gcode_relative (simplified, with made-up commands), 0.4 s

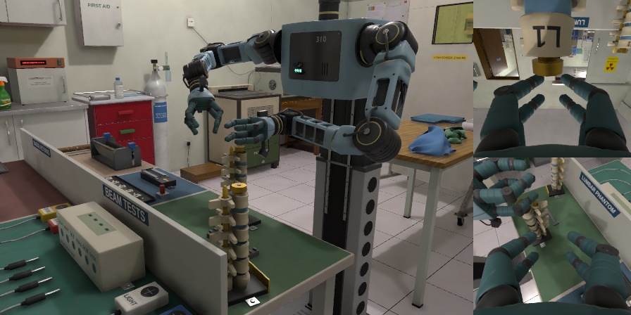R 412 -158 270, 29 65 -70, 91 -42 -1, 44, tips 18 -30 131, 19 30 131, -19 30 131, -19 -30 131. L 422 -11 274, 100 1 -2, -1 100 0, 23, tips 19 20 131, 19 -19 131, -19 -20 131, -19 20 131. Base. Camera 1064 781 484, -61 -74 -26, -77 64 0

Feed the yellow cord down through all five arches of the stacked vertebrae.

T1 G91 G1 X0.0 Y0.0 Z0.0 A0.0 B0.0 C0.0 S44.3
T2 G91 G1 X12.8 Y62.9 Z15.5 A2.0 B11.7 C7.2 S23.8
